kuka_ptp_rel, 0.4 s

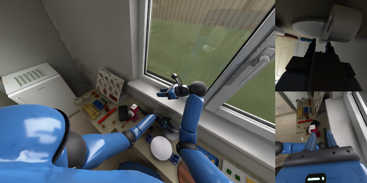R joints -11 32 116 45 -109 151, 554 25 408, 25 72 -64, 94 -33 -1, 36. L joints -23 23 53 56 -65 91, 516 -152 36, -2 -81 -58, 100 -3 0, 36. Torso joints 711. Base. Camera 107 27 858, 65 24 -72, 34 -94 0

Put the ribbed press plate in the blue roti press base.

R: PTP_REL {A1 0.06, A2 0.02, A3 -0.13, A4 0.03, A5 0.05, A6 -0.07}
L: PTP_REL {A1 0.00, A2 0.53, A3 -1.43, A4 0.43, A5 0.46, A6 -0.82}
L: GRIP(0.0)
